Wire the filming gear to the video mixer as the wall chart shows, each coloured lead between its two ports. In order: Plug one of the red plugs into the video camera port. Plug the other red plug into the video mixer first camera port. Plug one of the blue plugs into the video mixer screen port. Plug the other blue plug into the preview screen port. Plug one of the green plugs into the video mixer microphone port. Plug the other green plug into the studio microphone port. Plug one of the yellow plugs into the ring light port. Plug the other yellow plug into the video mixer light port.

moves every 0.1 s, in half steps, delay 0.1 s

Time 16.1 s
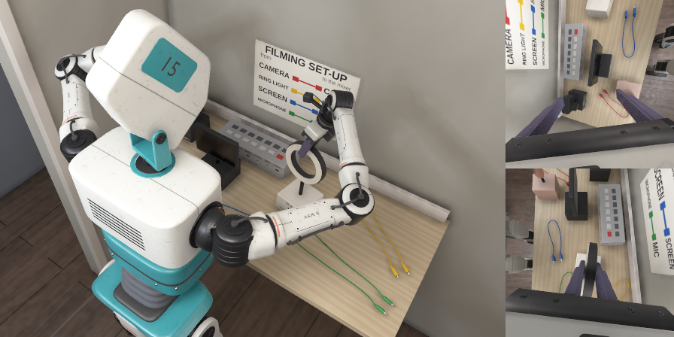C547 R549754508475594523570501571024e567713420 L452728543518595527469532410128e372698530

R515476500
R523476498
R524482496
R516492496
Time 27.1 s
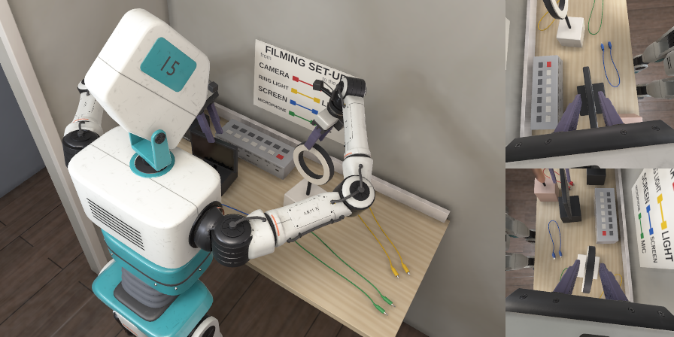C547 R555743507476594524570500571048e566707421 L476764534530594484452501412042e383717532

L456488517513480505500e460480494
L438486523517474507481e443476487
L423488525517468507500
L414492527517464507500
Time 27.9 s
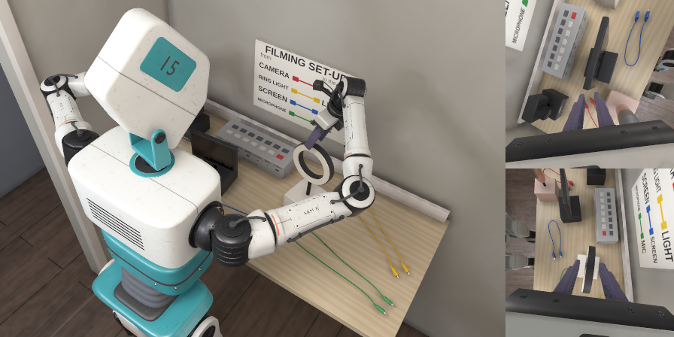C547 R555743507476594524570500571048e566707421 L446764546523596517496518402023e359712524

L460576541489470495500
L470582544482472489500
L474582543474474483500
L477580541468478479500
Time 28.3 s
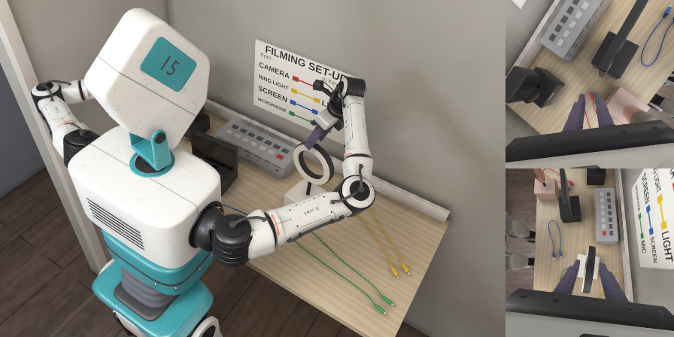C547 R555743507476594524570500571048e566707421 L438782555524596510519506402023e352715520

L478578544465480476500
L481576542462480473500
L480570538462482473500
L481564534463484476500
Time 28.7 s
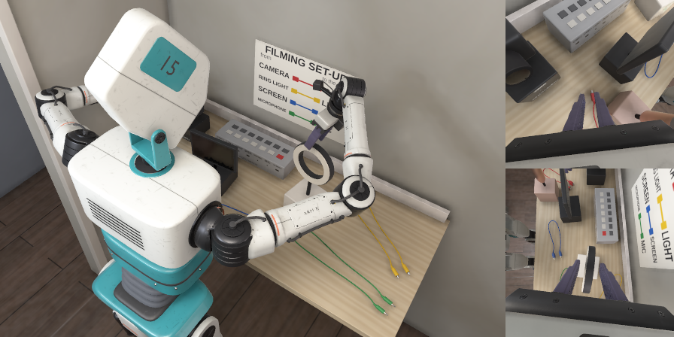C547 R555743507476594524570500571048e566707421 L433799564542590488532472410023e353721519

L485550527470488480500
L489534518481492487500
L494518509491496494500
hold
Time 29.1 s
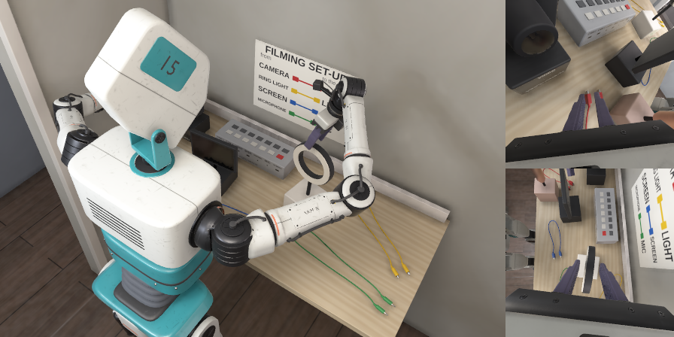C547 R555743507476594524570500571048e566707421 L430809569555579474533450420023e362730522

hold
L500510500499498502500
L500522500
L501528498500498500500
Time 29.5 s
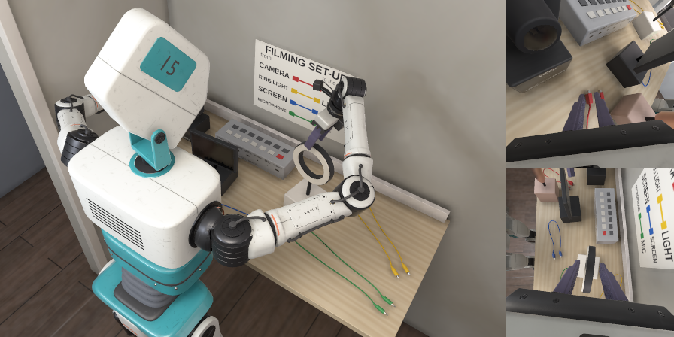C547 R555743507476594524570500571048e566707421 L430811569555579474534450421023e363731523

L501526498
L501518498
L502512499
L503508495
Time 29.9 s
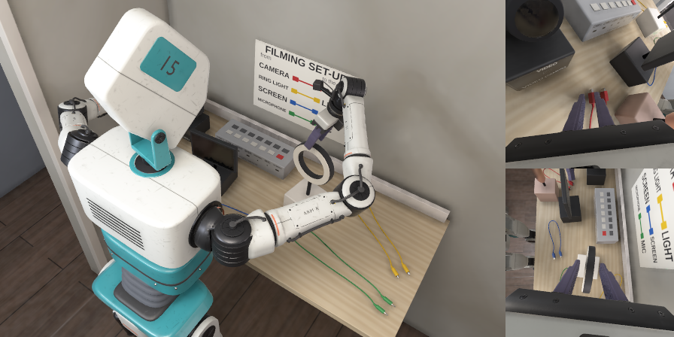C547 R555743507476594524570500571048e566707421 L430816569556579474535450421023e364734522

L504504491
L505504489
L505506489501500502500
L503506488
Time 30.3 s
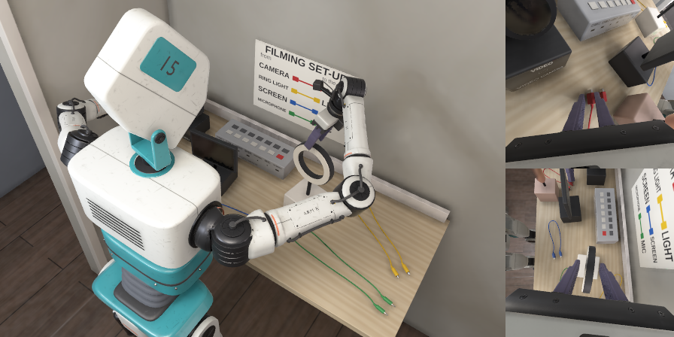C547 R555743507476594524570500571048e566707421 L431816567556579474535450421023e364734522

L503506488505498503500
L501508490511500505500
L500508492516500508500e471478492
L500504494522500510500
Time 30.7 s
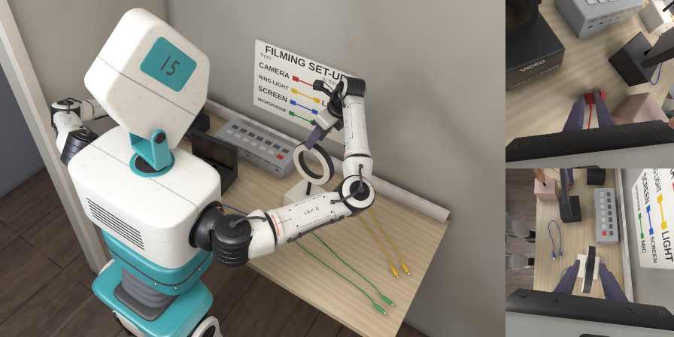C547 R555743507476594524570500571048e566707421 L432817565553582480537456418023e360733520

L500506494526500513500
L499504496529500514500
L499504496531502514496
L501502496530502512500
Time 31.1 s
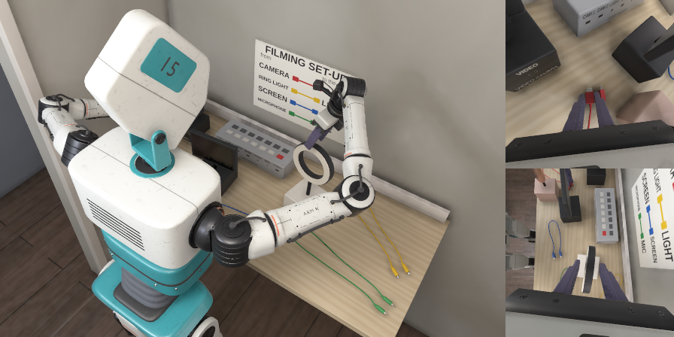C547 R555743507476594524570500571048e566707421 L432818563544590499540479411023e353727518

L501502498526500511500
L498502499518500509500
L500504500513500505500
hold
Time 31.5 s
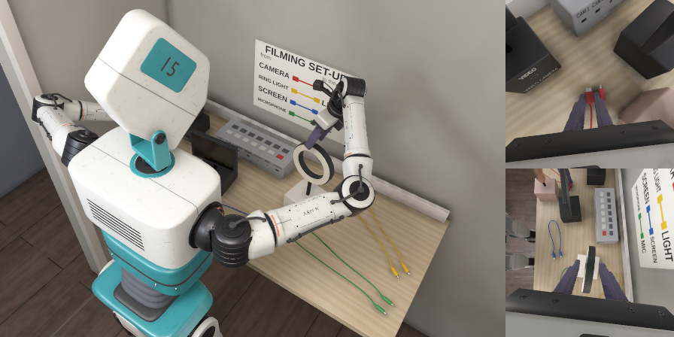C547 R555743507476594524570500571048e566707421 L432819563537592515540498409020e349724517

L501506498
hold
hold
L499496504501494504490
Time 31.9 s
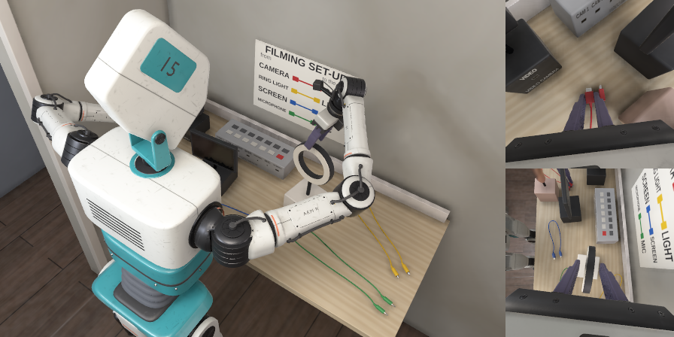C547 R555743507476594524570500571048e566707421 L432819563537591517541500409020e349724516

L497484512502486509490
L496458524505474512490
L493440533508464517500
L489444541507464514500
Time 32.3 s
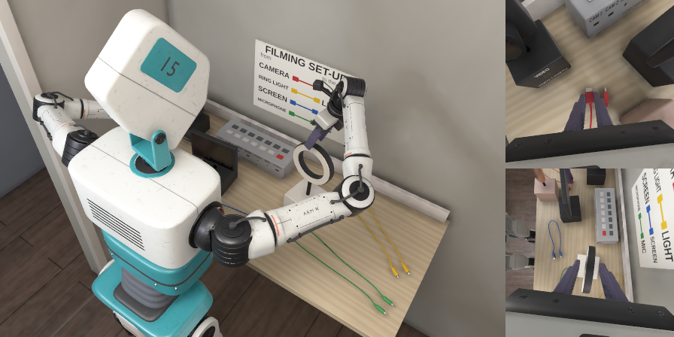C547 R555743507476594524570500571048e566707421 L431813567527593524554506416020e350723517

L490458545504468507500
L491478558501470498500
L493492566499472489500
L493510558500476485500
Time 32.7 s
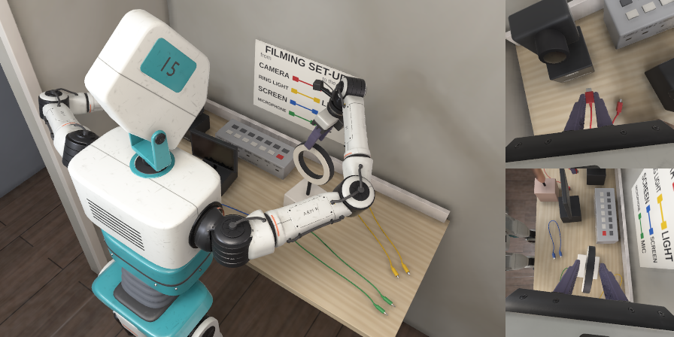C547 R555743507476594524570500571048e566707421 L429805578518593531573509432020e354723520

L495522542500482485500
L497526528501488490500
L500522516500494492500
L500514506
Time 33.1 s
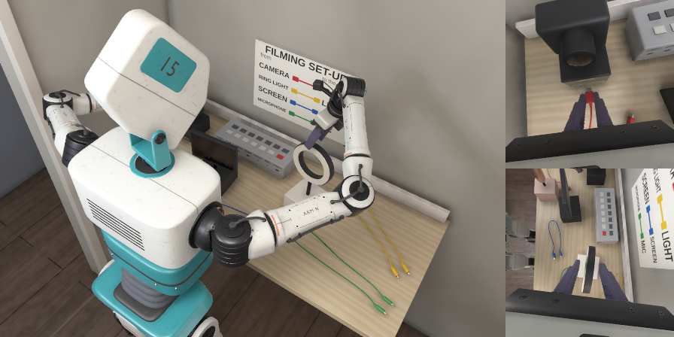C547 R555743507476594524570500571048e566707421 L428809587522592533581501441020e356725521

L499504502501498498500
hold
hold
L504500507
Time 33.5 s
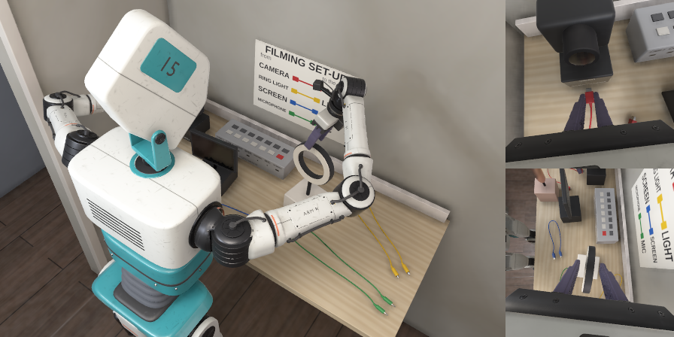C547 R555743507476594524570500571048e566707421 L428810587524591533582500442020e356726521

L511500513
L512500516e518498511
L512500516
L511500513
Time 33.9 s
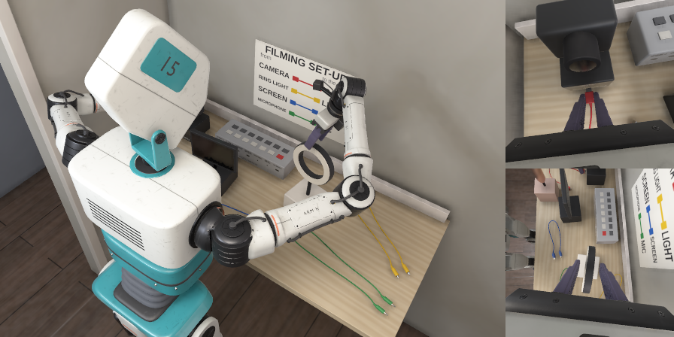C547 R555743507476594524570500571048e566707421 L430810590524591533582500442020e358726522

L509504513
L510506515
L512508518502502501500
L512508518
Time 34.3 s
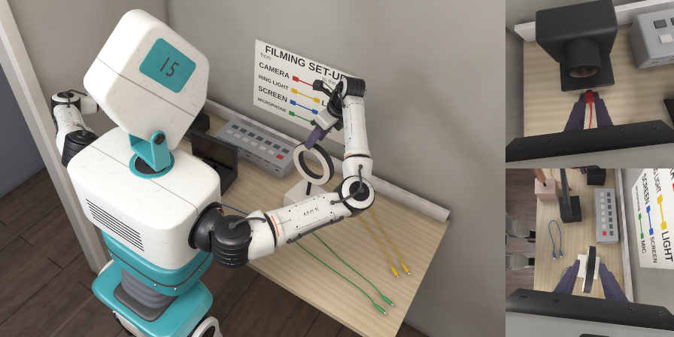C547 R555742507476594524570500571048e566707421 L431810592523592533582500442020e361727523

L510508515
hold
hold
L504504507
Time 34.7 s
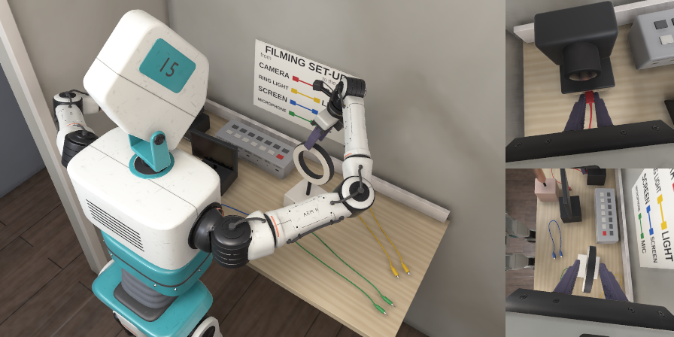C547 R555742507476594524570500571048e566707421 L432810592522592532581500442020e362727524

L500500500
L499500498
L497500495
hold
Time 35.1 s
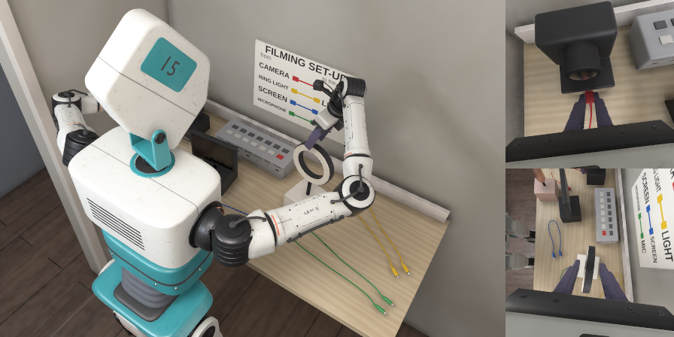C547 R555743507476594524570500571048e566707421 L432810592523591533581501442020e361727523

hold
L500500500498500499510
L502500501498500499509
hold
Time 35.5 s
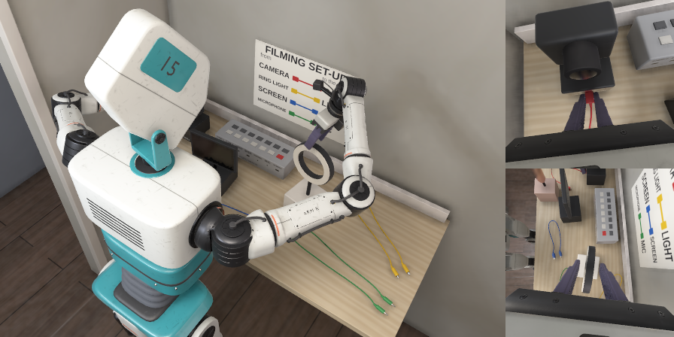C547 R555743507476594524570500571048e566707421 L432810592524591533581500442020e361727523

hold
L498490499
L498478499
L497464497
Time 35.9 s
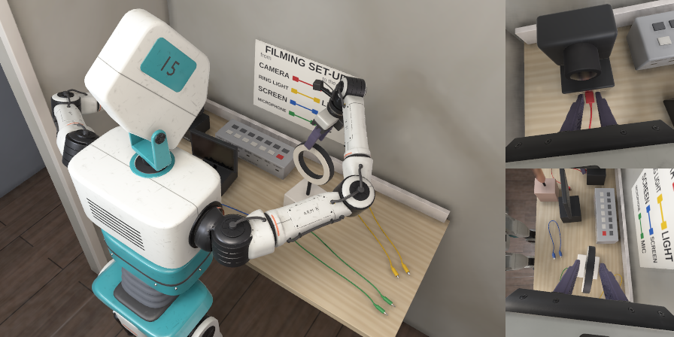C547 R555743507476594524570500571048e566707421 L432809592524591533581500442029e361726523

L496452493
L496442493
L492440490
L492446490
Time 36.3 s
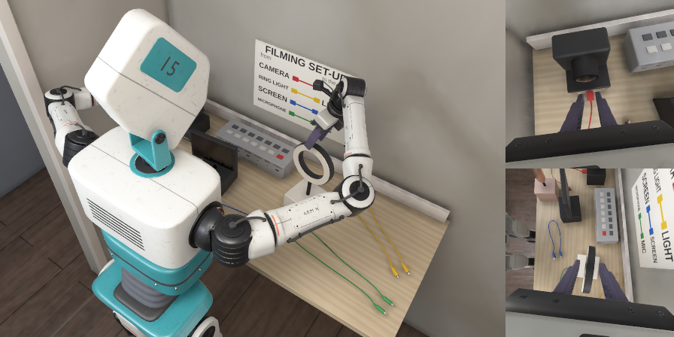C547 R555743507476594524570500571048e566707421 L431798591524591533581500442029e358723522

L496458493
L497476497
hold
hold
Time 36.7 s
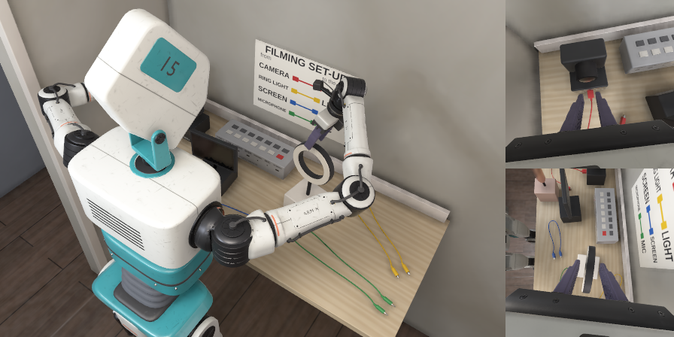C547 R555743507476594524570500571048e566707421 L430790589524591533581500442029e355719521

hold
hold
L503502482498502506500
L506502460496506509494
L510502437491512510500
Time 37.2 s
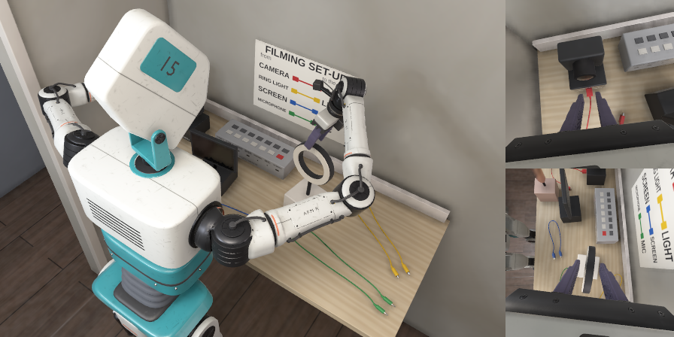C547 R555743507476594524570500571048e566707421 L430790587522592532580502441029e355719521

L510504422487516509500
L511518426479520503500
L511536441470524494500
L510550455462528488500
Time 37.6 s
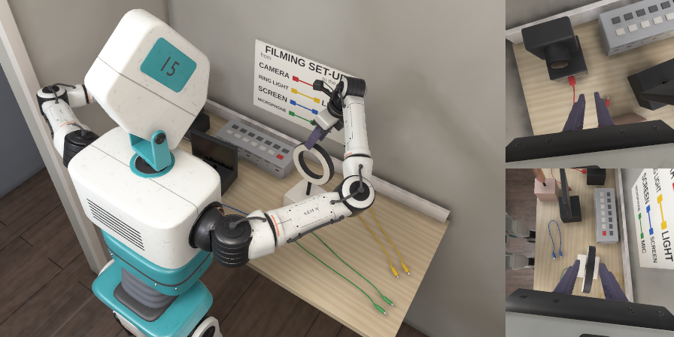C547 R555743507476594524570500571048e566707421 L432793571521596517571496430023e354719521

L508558463455528482500
L507558467454528480500
L504552468458526481500
L503536474469518486500
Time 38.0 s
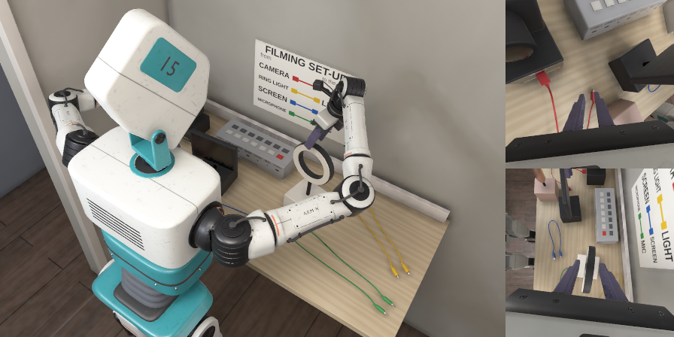C547 R555743507476594524570500571048e566707421 L434806563534592479553463424023e360725523

L502522484482512491500
L500510492491506496500
hold
hold
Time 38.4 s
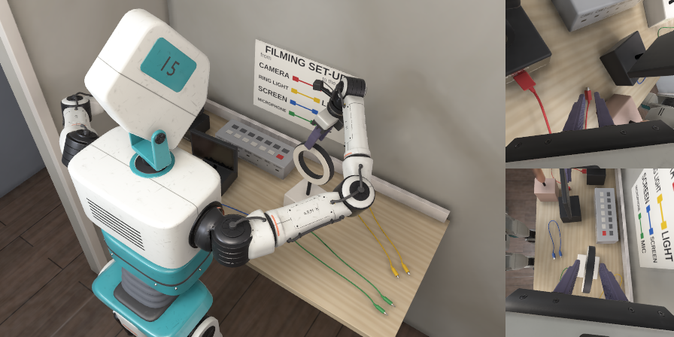C547 R555743507476594524570500571048e566707421 L434810559537586464544450426023e367731525

L499500502
hold
L500506500
L501516498500502500500
L501524498500504500500
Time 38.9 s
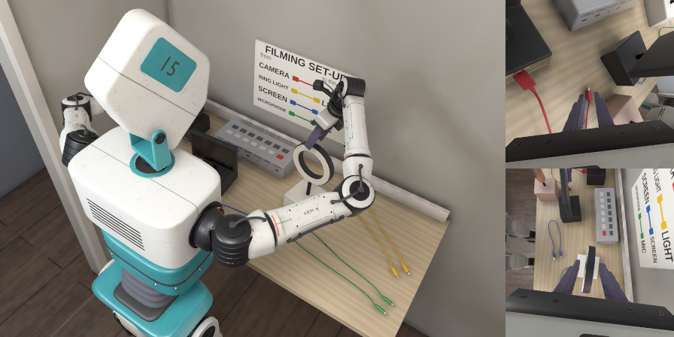C547 R555743507476594524570500571048e566707421 L434811559537586464544450426023e367731525

L502526499
L502524499500502500500
L501518498
L501510496
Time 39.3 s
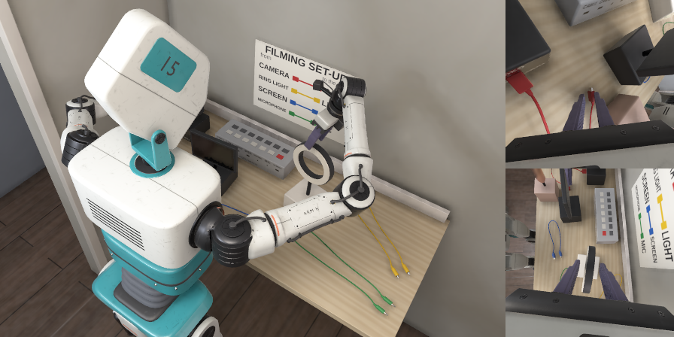C547 R555743507476594524570500571048e566707421 L435816559536586463542450425023e370733525

L503506495
L504504491
L507504489
L507506487502500501500
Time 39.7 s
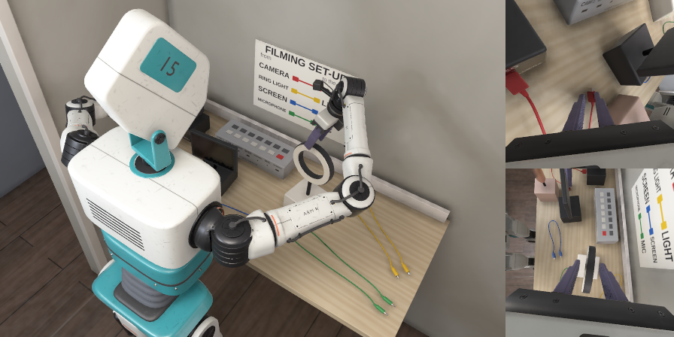C547 R555743507476594524570500571048e566707421 L435817558536586463542450425023e370734525

L505508489504500501500
L504508491507500504500
L502508492514500508500
L502508494520500511500e478478498
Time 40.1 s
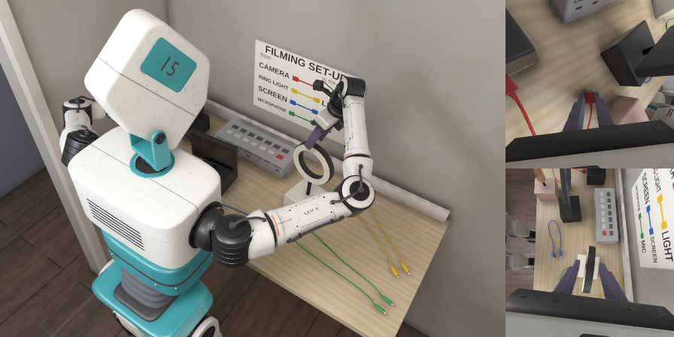C547 R555743507476594524570500571048e566707421 L437818555534588467543454423023e368734524

L499506496523500514500
L499506496526500517500
L497504495528500518500
L499502496529500516495
